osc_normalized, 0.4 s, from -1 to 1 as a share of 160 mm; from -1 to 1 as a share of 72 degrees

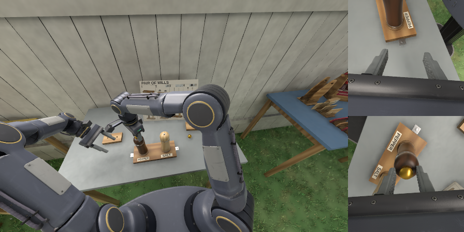R 407 125 186, 0 0 -100, 78 63 0, 38. L 419 287 127, -23 -67 -70, -95 32 0, 67. Base. Camera 52 -10 697, 67 -11 -73, -15 -99 0

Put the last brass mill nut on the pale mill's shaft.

[0.011, -0.016, 0.131, -0.001, -0.003, 0.000, 0.31, 0.000, 0.000, 0.000, 0.000, 0.000, 0.000, -0.21, 0.000, 0.000, 0.000]
